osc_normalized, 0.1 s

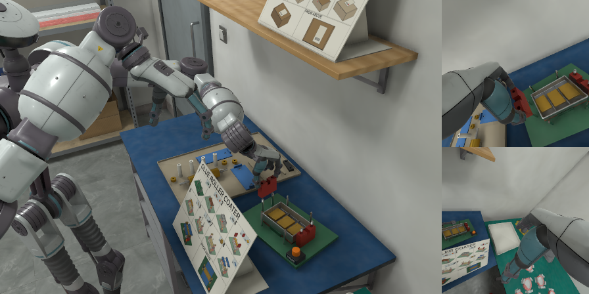R 638 -106 645, 0 0 -100, 100 0 0, 119, tips 21 -14 152, 30 130 154, 6 130 155. L 725 316 183, 0 -1 -100, -51 -86 1, 47, tips 23 -12 154, 22 -102 155, 9 -56 78. Base. Camera 1058 -808 1118, -34 76 -56, 92 38 -6

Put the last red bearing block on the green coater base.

[0.000, 0.000, 0.000, 0.000, 0.000, 0.000, -1.00, 0.000, 0.000, 0.000, 0.000, 0.000, 0.000, 0.000, 0.000, 0.000, 0.003, -0.003, -0.019, 0.000, 0.000, 0.000, 0.47, -0.010, 0.001, -0.005, 0.000, 0.000, 0.000, 0.000, 0.000, 0.000, 0.000, 0.000, 0.000]
